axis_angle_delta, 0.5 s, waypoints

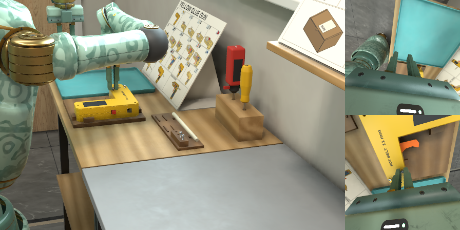R 489 48 67, 0 0 -100, -95 32 0, 8. L 443 259 160, 0 0 -100, 94 -33 0, 25. Base. Camera -347 -1388 616, 56 75 -36, 81 -59 2

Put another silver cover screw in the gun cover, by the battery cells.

right position: 0.2 -0.1 0.0; rotation: -0.60 0.15 0.78 0.4; gripper: 1.4
left position: 0.0 0.0 0.0; rotation: -0.06 -0.80 0.60 0.8
